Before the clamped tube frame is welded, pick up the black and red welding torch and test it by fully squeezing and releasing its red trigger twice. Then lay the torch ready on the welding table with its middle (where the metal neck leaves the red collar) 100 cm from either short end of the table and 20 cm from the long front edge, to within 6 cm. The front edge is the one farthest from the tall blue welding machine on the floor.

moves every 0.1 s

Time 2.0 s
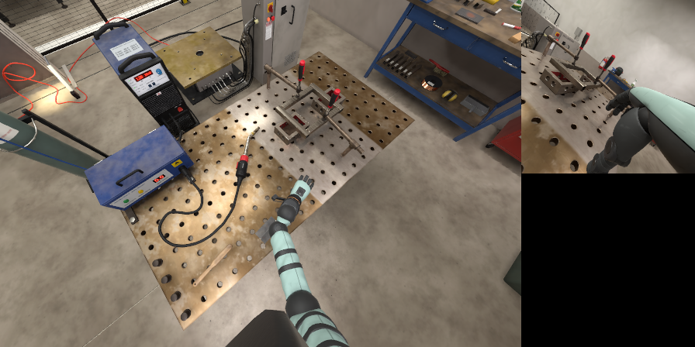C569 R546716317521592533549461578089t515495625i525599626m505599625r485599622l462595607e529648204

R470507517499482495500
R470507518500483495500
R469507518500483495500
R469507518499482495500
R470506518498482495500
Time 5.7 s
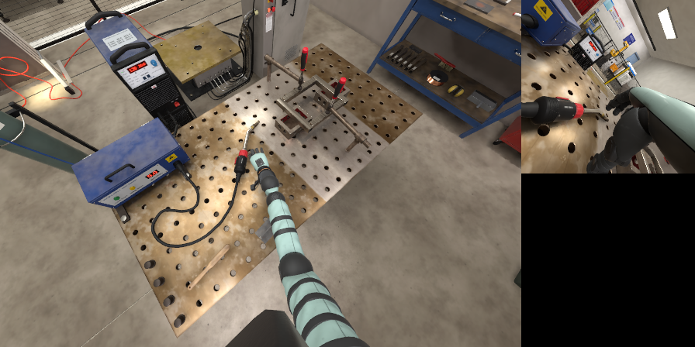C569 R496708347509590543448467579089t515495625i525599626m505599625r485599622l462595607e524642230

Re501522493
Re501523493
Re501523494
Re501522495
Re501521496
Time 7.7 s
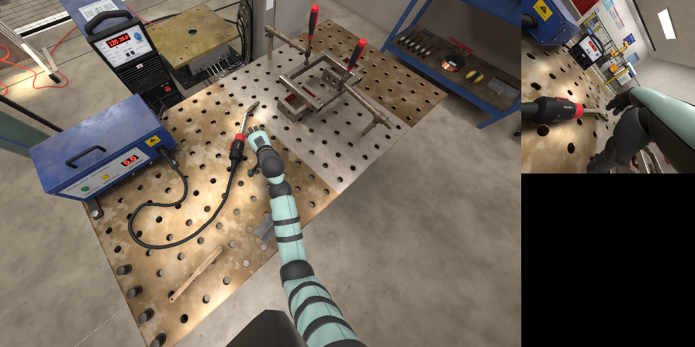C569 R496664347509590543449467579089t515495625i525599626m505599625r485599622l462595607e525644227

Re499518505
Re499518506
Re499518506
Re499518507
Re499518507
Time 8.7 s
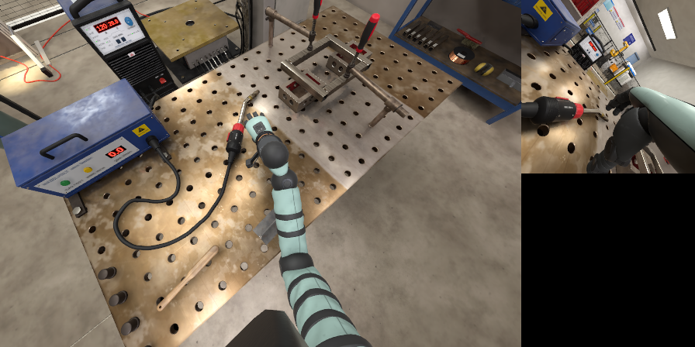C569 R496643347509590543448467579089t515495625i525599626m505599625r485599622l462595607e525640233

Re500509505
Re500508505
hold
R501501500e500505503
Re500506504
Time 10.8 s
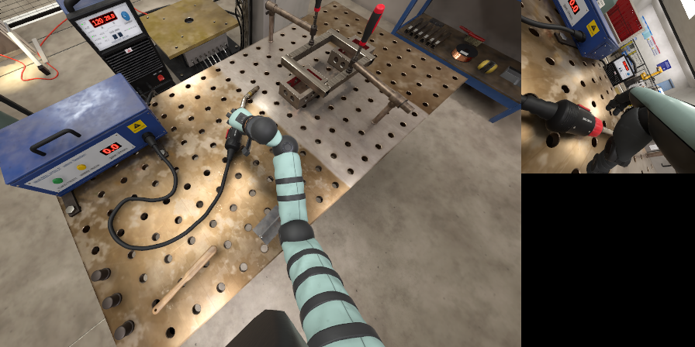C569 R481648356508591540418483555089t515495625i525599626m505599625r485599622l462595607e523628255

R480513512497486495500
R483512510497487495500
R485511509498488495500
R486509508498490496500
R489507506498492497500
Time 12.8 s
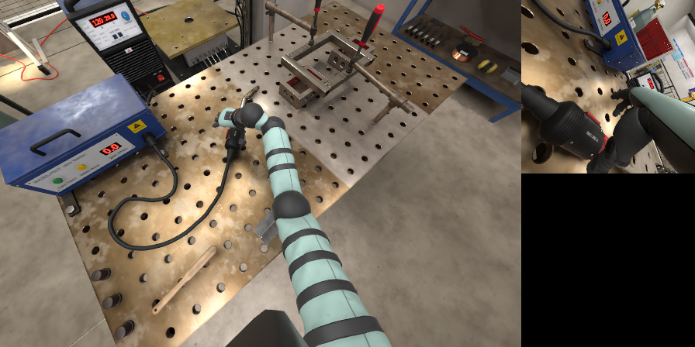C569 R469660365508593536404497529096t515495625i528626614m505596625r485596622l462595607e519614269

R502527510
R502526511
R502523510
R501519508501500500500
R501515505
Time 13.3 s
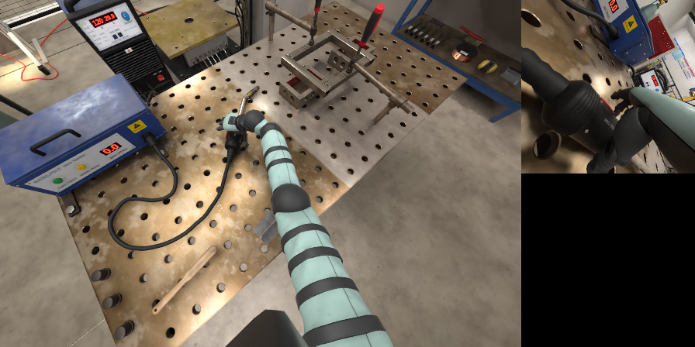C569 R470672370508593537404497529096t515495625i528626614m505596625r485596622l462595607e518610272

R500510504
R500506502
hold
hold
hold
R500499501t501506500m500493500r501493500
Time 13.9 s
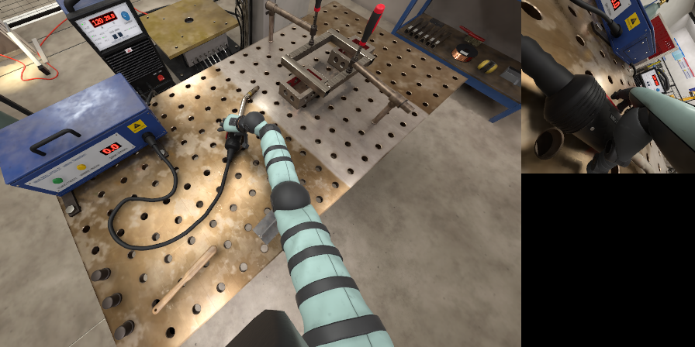C569 R470674370508593537404497529096t515495625i528626614m505596625r485596622l462595607e517608274

Rt502517501m500488500r501487501
Rt504531501m500493502
Rt503524501m500494503r501492502
Rt503525499m500494503r501493502
Rt503526497m500493502
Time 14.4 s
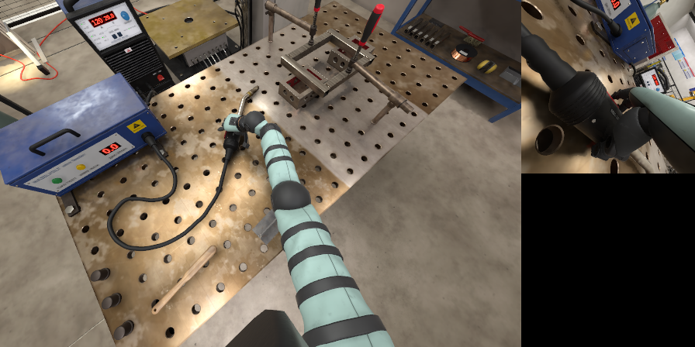C569 R470674371508593537404497528074t518516627i528626614m505584628r486587624l462595607e518608274

Rt503526497m500491501r501489500
Rt503523497m500490500r501488500
Rt502521497m500489499r501486500
Rr501487500
hold
hold
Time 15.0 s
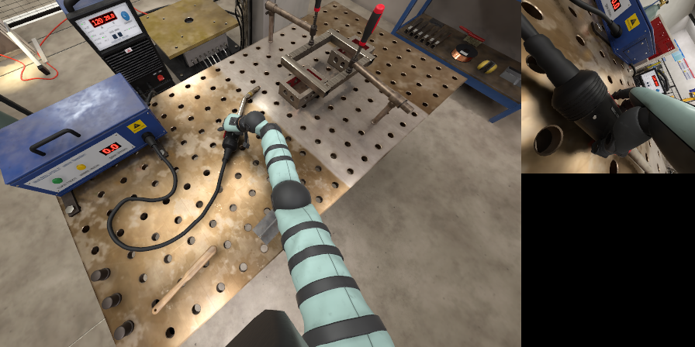C569 R470674371508592537404497528071t519519627i528626614m505583630r486587625l462595607e518608274

R498495499501501500500
R497488499503501500500
R498478499505502499500
R500468502506503499500
R504462501507503499500
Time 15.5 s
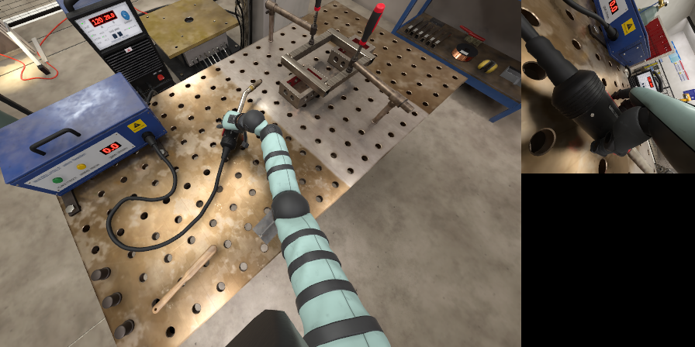C569 R471666370510590543404496529071t521519627i528626614m505584630r486587625l462595607e518614269

R508465498506504498500
R509473497505505499500
R509478498505504499500
R508481499504504499500
R506484500503503500500
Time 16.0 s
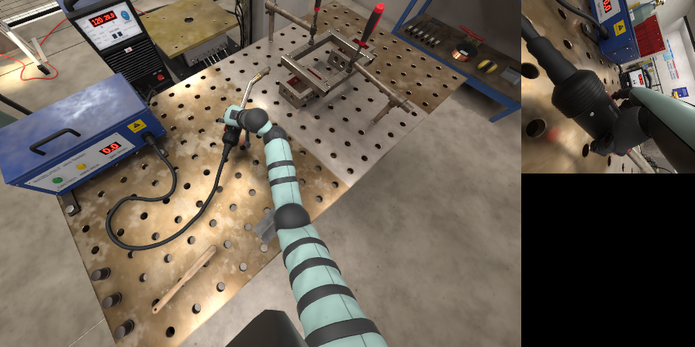C569 R476655368514585550406496534071t522520627i528626614m505584630r486587625l462595607e520622262

R503489501502502500500
hold
R499496501
hold
Ri499493504
Ri499492505
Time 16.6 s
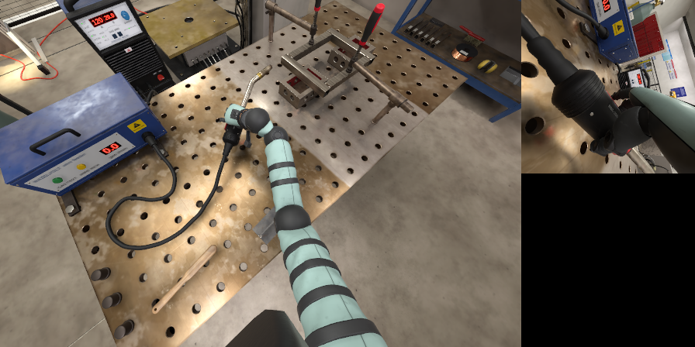C569 R477653368514585551406496534069t522520627i528622616m505584630r486587625l462595607e520622262

Ri499487506
Ri499487506
Ri499487505
Ri499487504
Ri499486503
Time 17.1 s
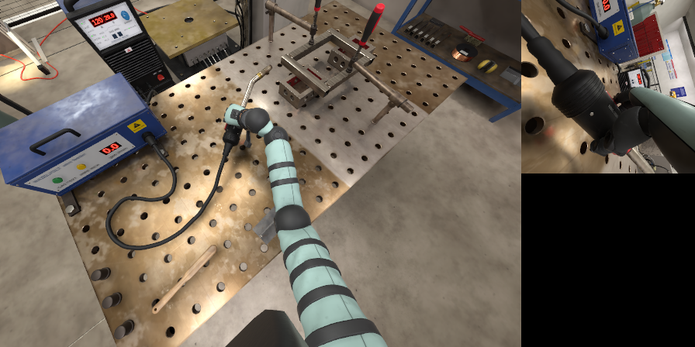C569 R477653368514585551406496534059t522520627i526603624m505584630r486587625l462595607e520622262

Ri499486503
Ri499486502
Ri499486501
hold
hold
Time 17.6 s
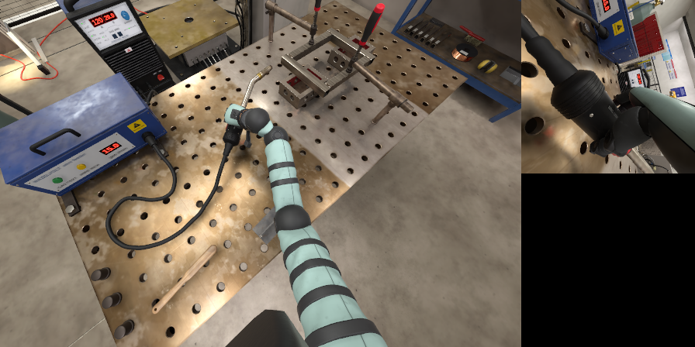C569 R477653368514585551406496534054t522518627i525591626m505583630r486585625l462595607e520622262

Ri499487500
Ri499486500
Ri499487500
R499496502t499524496i499489500r501490499
R499495503
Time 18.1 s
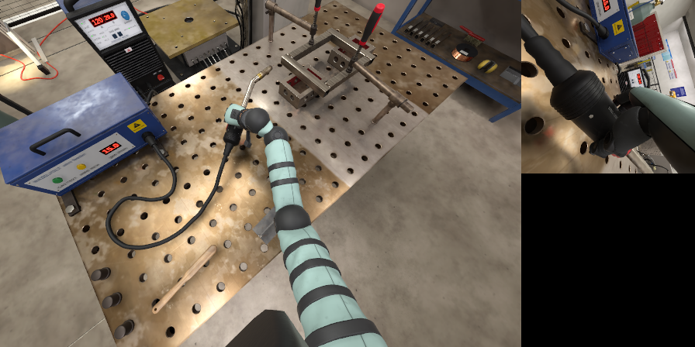C569 R477654368515585551406496534054t522516627i524588626m505582630r486584625l462595607e520622262

R499495503m500492498
hold
hold
hold
Ri500500501
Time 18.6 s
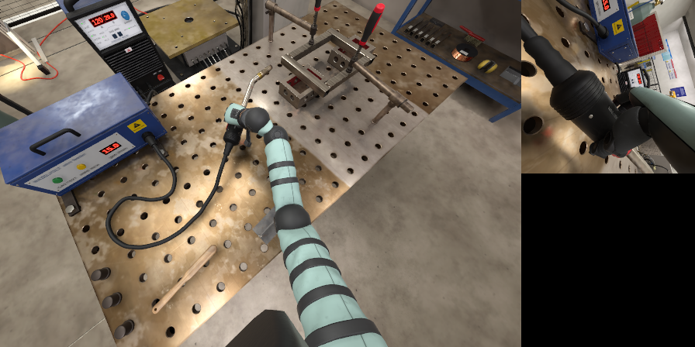C569 R477653369515585551406495534054t522516627i524588625m505582630r486584625l462595607e520622262

Ri501514498
Ri501514498
Rt499523496i501513496m500491498r501489499
Ri501513495m500490498
Ri501512496m500489498
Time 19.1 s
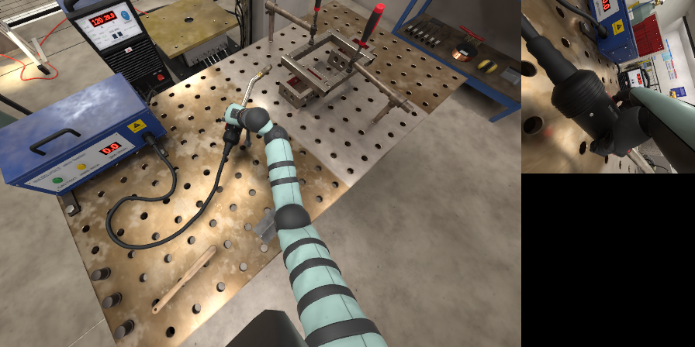C569 R477653369514585551406496534063t522519627i527611621m505583630r486586625l462595607e520622262

Rt498521497i501506498
Ri500503499
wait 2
Ri499490504
Ri499487505
Ri499487504
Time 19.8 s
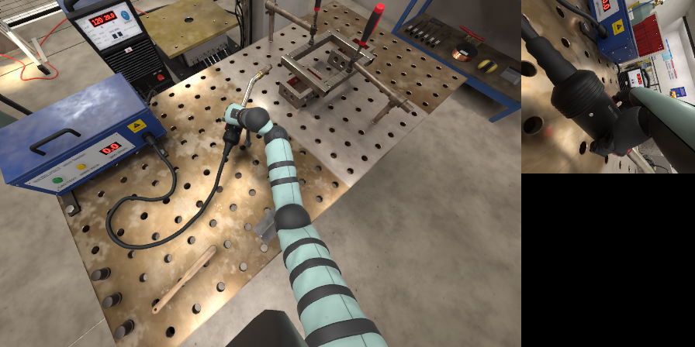C569 R477653369514585551406496534063t522519627i526610621m505583630r486586625l462595607e520622262

Ri499486503
Ri499486502
Ri499486502
Ri499486501
Ri499486501
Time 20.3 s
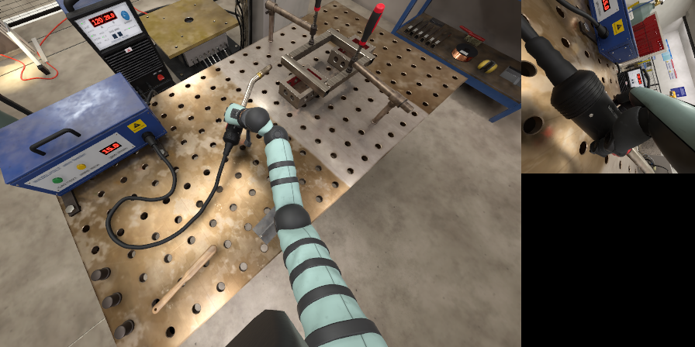C569 R477653369514585551406496534055t522518627i525592626m505583630r486585625l462595607e520622262

Ri499486500m500490498
hold
hold
Ri500500501
Ri501514498
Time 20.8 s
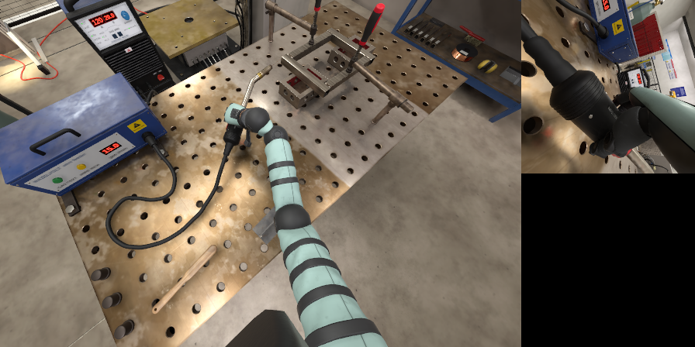C569 R477653369514585551406495534054t522516627i524589626m505582630r486584625l462595607e520622262

Ri501514498
Ri501513497
Ri501513496m500490498
Rt498522497i501513495r501488499
Ri501513494
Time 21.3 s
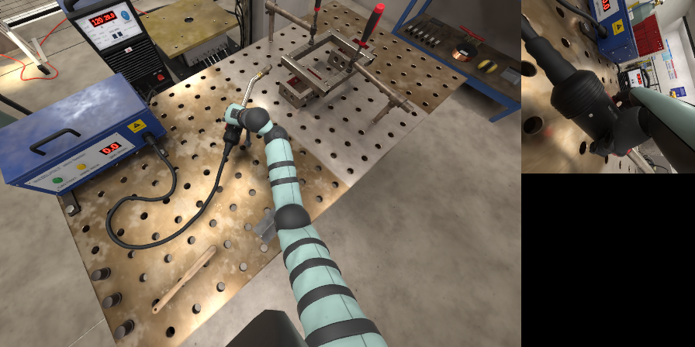C569 R477653369514585551406496534065t522518627i527613620m505583630r486585625l462595607e520622262

Ri501511494
hold
hold
R507496498500503500500
R516496494500505500500
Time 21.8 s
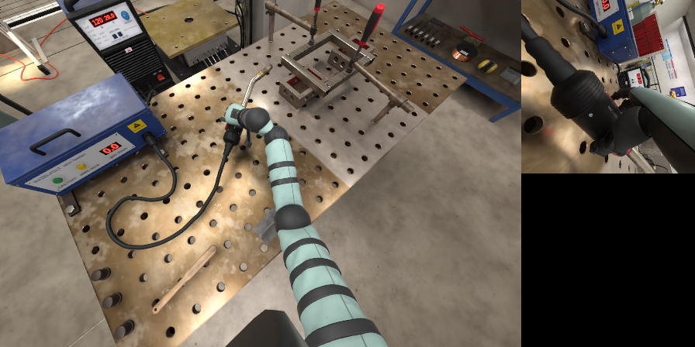C569 R477653368515585551406496534071t522518627i528624615m505583630r486586625l462595607e521623261

R526498490499507500500
R531498487500508500500
R537497485500509500500
R542498483500510501500
R546498483500511500500
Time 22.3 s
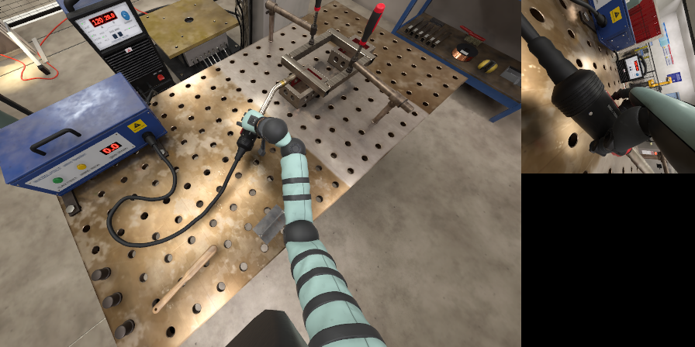C569 R496654360521585548412495548070t523519627i528624615m505584630r486585625l462595607e528631252

R547497482499511500500
R546497482499511500500
R547497483500511500500
R546498482500511500500
R547498482499511500500
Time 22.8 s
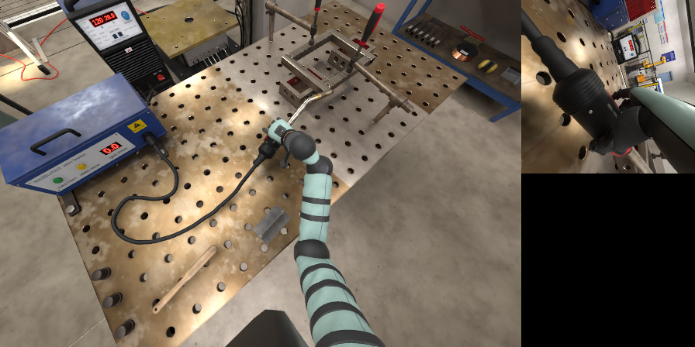C569 R523655349530585543424495564069t524520627i528624615m505584630r486585625l462595607e536638240

R546498483499510500500
R545499484499510500500
R541503485499509500500
R537508487498508501500
R531513490497507503500
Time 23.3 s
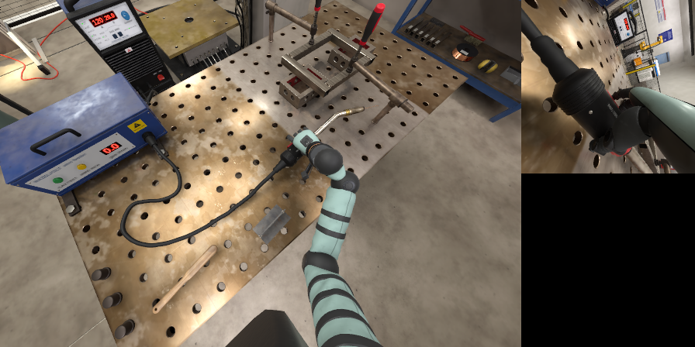C569 R546658339536587535435496576069t524519627i528624615m505584630r486585625l462595607e542641233

R525516493496506504500
R517518495496504504500
R511519498496502504500
R506517500497501503500
R504513501498501503500
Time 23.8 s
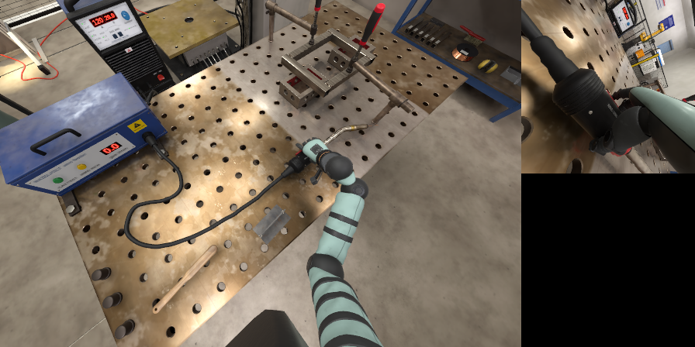C569 R554669336531591527439497580069t524519627i528624615m505584630r486585625l462595607e545641230

R502510501498501503500
R502506501498501502500
R501501502
hold
hold
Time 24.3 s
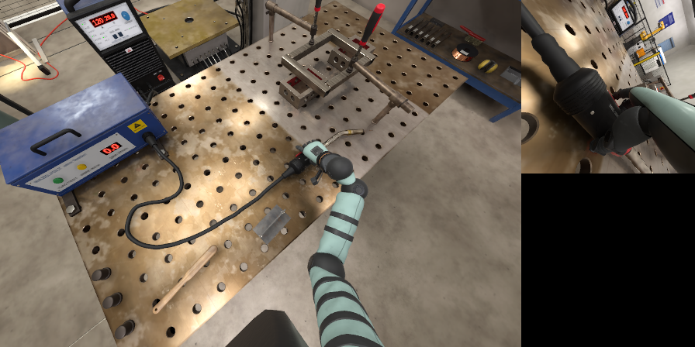C569 R555674336528593525440497580069t523520627i528624615m505584630r486586625l462595607e546641231

hold
hold
Rt494498501i500502499m500508500r499508500
Rt492485500m500514500r499514499
Rt492482498m500514499r499514498
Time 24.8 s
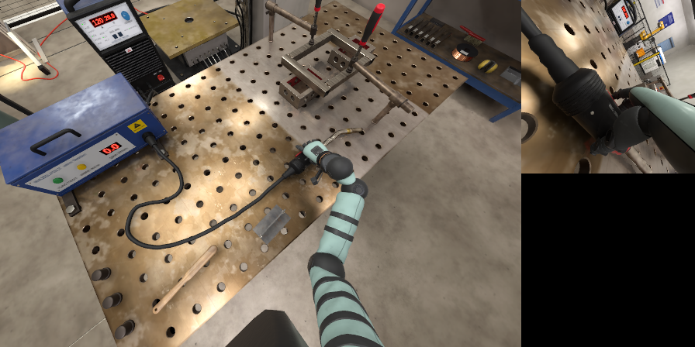C569 R555673336528593525440496580079t518515628i528625614m505591630r485593625l462595607e546641231

R500505499t495476495i500502499m500514499r499514497
Rt497479495m500514498r499513496
Rt498484495m500512497r499511497
Rt499490497m500508497r499507498
Rt499494498m500506497
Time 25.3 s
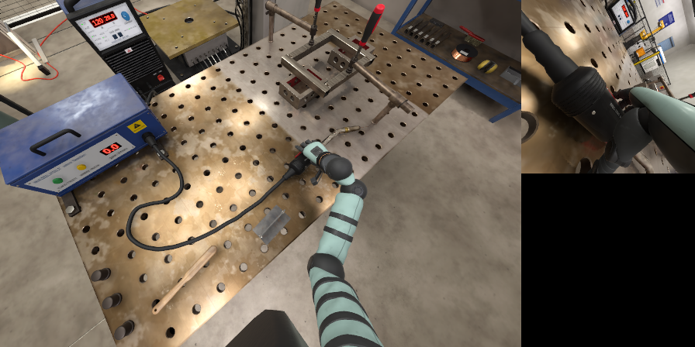C569 R555674336528593525440497580096t512485622i528627613m505612626r483613620l462595607e545641230

Rt499496498m500503498
Rt500497499
Rt500498499
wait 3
R500500499
hold
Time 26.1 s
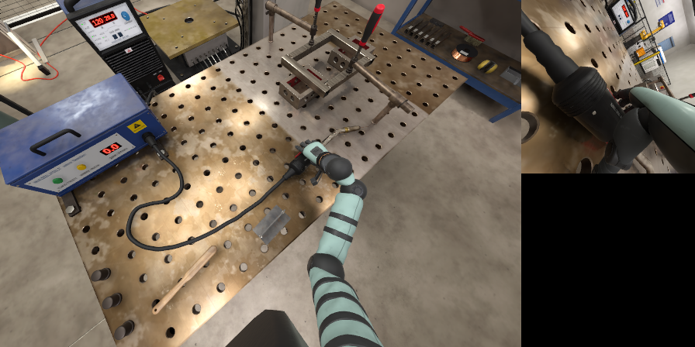C569 R555674336528593525440497580096t512480620i528627613m505615625r483614620l462595607e545641230

R501500499
hold
hold
hold
R495488498501502500500
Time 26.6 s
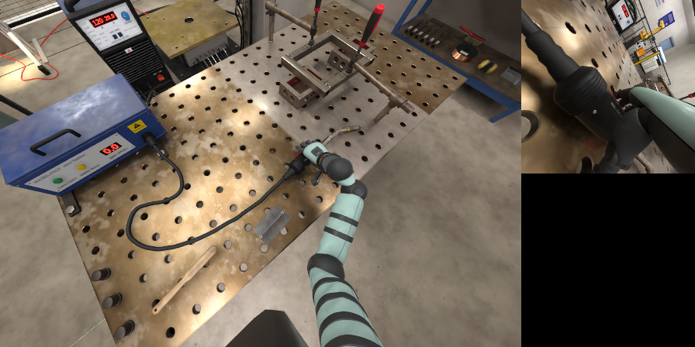C569 R555674335528593525441497581096t512481620i528627613m505615625r483614620l462595607e545641230

R489475496502504501500
R485467495503506502500
R486463495504509502500
R486464494504511502500
R487469494504511503500
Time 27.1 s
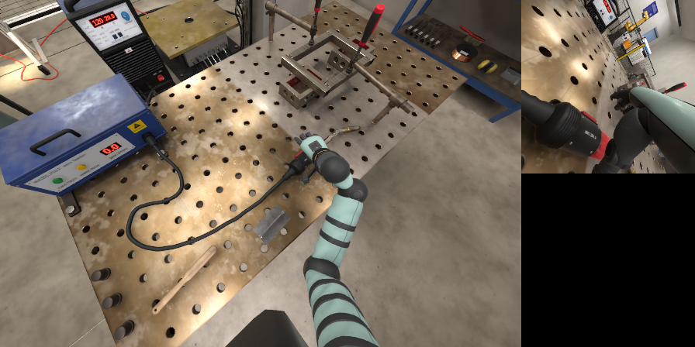C569 R548655332529592527454489588096t512481620i528627613m505615625r483614620l462595607e543642229

R490474495504509502500
R493479497504508501500
R495488498502505501500
hold
R502498501
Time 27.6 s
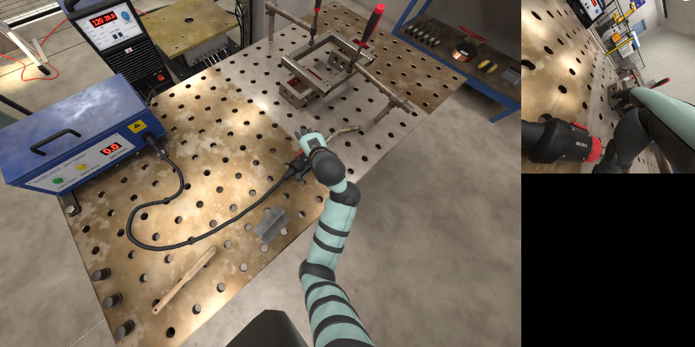C569 R545648331530591528464484592096t512481620i528627613m505615625r483614620l462595607e539643227

hold
hold
hold
hold
hold
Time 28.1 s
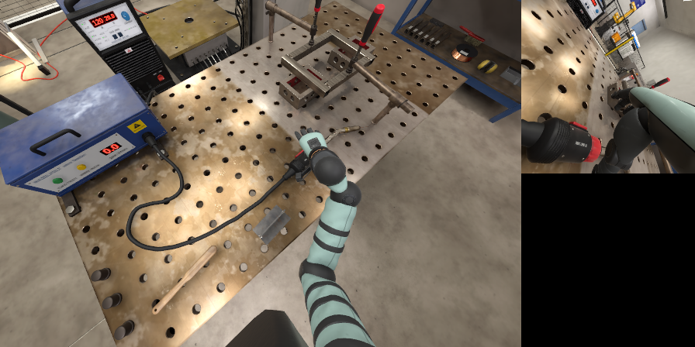C569 R545648331530591528463484592096t512481620i528627613m505615625r483614620l462595607e539643227

hold
hold
hold
hold
hold
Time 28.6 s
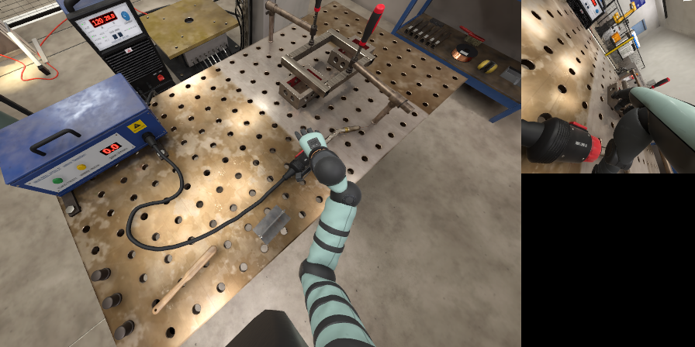C569 R545648331530591528463484592096t512481620i528627613m505615625r483614620l462595607e539643227

done
